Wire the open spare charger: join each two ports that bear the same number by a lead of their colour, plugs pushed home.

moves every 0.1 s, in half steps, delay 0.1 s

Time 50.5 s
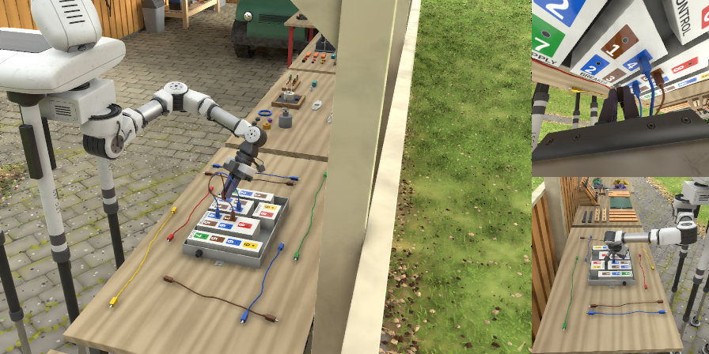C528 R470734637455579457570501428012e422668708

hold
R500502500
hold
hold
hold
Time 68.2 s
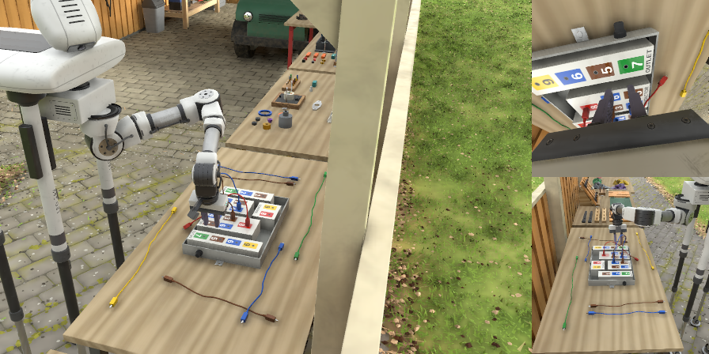C528 R461735597501596528402495520026e456660666

R423506500462490514500
R430504505463490513500
R438502510463490513500
R445502517462488511500
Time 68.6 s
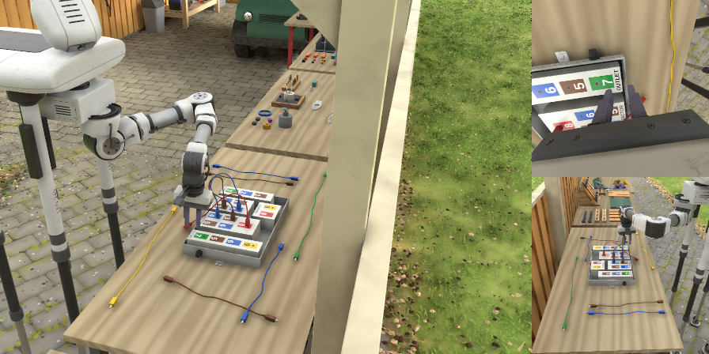C528 R445736597491600502402491515026e449668683

R455498523462488511500
R468496531464488510500
R477496540465486512500
R485498544464486510500
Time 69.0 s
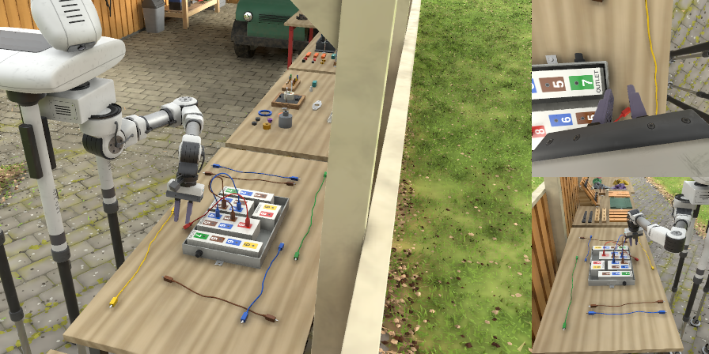C528 R437735602485596476401487510026e431679702

R489506544466486509500
R492534533474488507500
R494560518484492505500
R498564504
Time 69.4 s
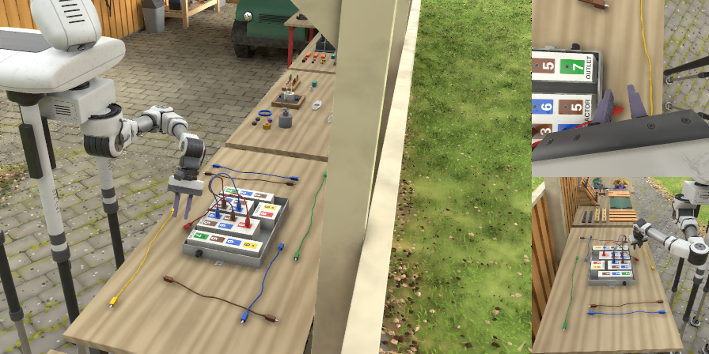C528 R435739609483587454401483504026e405693715

R499548498498500501500
R498526497
hold
hold
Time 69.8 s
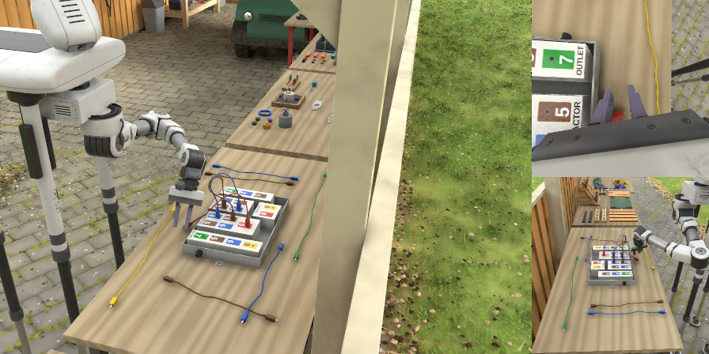C528 R435747609483586452402483504026e401699715

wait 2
R499500503502504499500e502504499
R499500505501512497500
R498500508501522495500
R497500511500530493500
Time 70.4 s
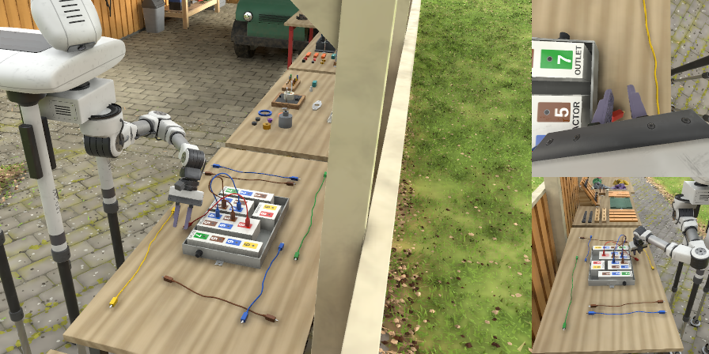C528 R434747609482587453402483507026e401699715

R497500514502534492500
R498498515501538490500
R498498515501538490500
R499498514499538491500
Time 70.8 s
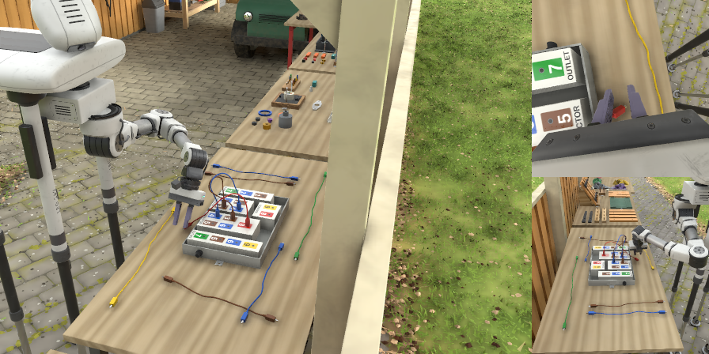C528 R434747612477588459405489529026e404697715

R499498514499538491500
R499498514499540491500
R499496514497540490500
R501494513497538490500e506500499
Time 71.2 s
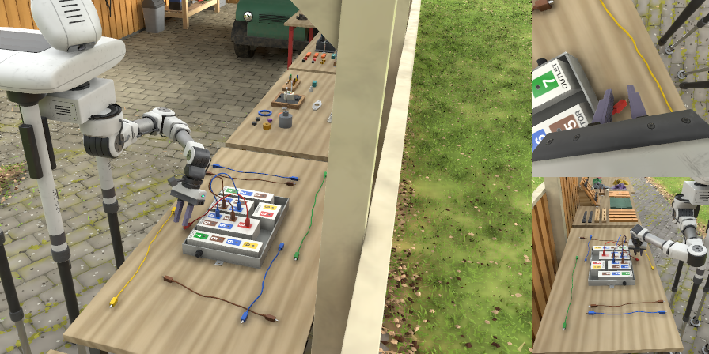C528 R434747615473590465416495554026e406695714

R502494515497538490500e507504496
R503494512497538490500e511496495
R506492513496538493500e512492497
R507488512494538494500e512492497
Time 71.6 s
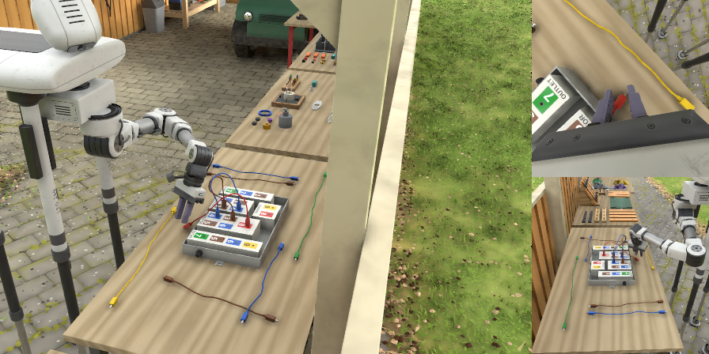C528 R434746618470591470433503574026e408695714

R507486512493538493500e508498498
R506486510492540491500
R505486511492538491500
R505484511494538490500
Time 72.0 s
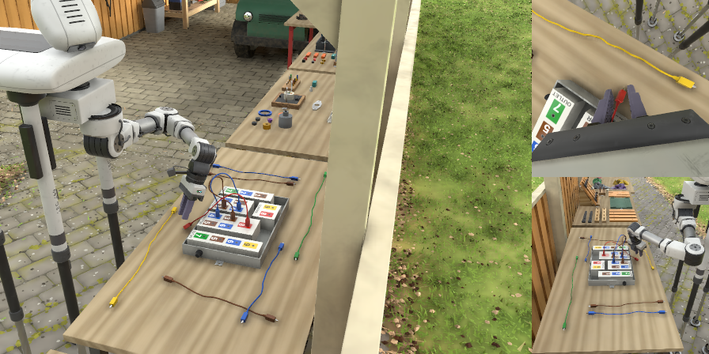C528 R435743620468591474456510589026e410694713

R503482510494538490500
R501480509494538490500
R500478507491536489500
R498476508490536487500
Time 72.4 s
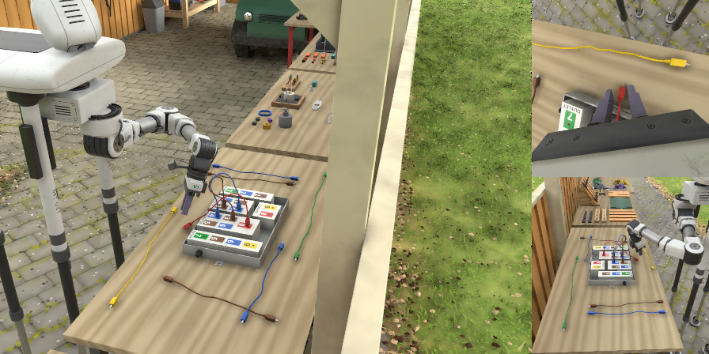C528 R436740622468592478482517597026e411692713

R495474508489536486500
R493476507489536486500
R493484504487534487500
R493496504487532489500
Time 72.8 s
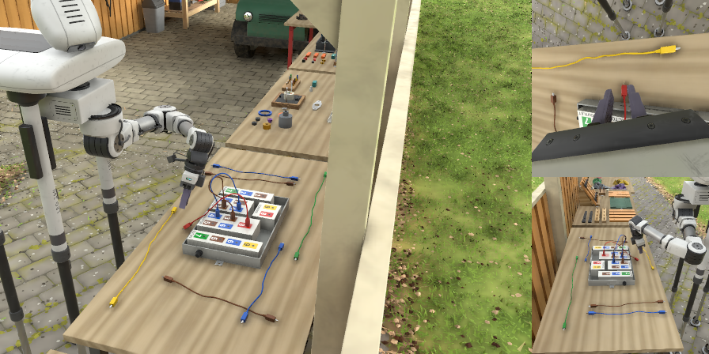C528 R435735624472594479508524597026e409692714

R495530499490524492500
R497558495495514496500
R500564493
R502548496
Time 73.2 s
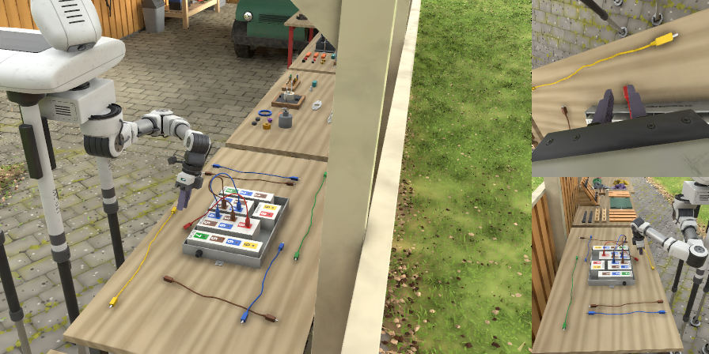C528 R434739624474594477527530592026e405697714

R501524497
R500508500
hold
hold
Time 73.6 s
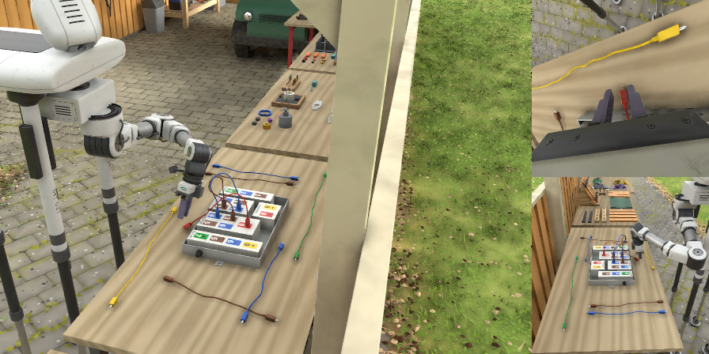C528 R434746623474594477527530592026e405700714

hold
R502506496499500498500
R506514494
R510524489
R513530487499502498500
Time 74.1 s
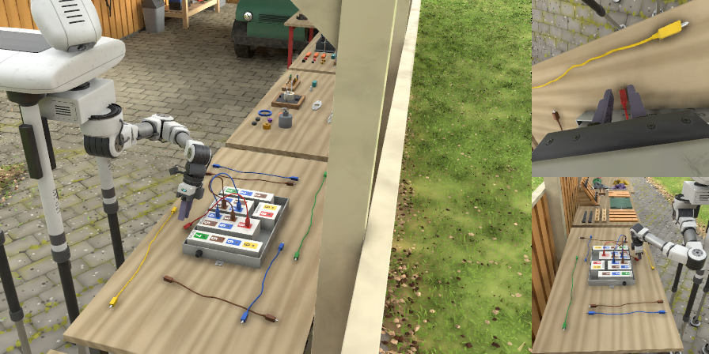C528 R435747622474594476527530591026e405701713

R513528487e512522488
R509522492
R504512495
hold
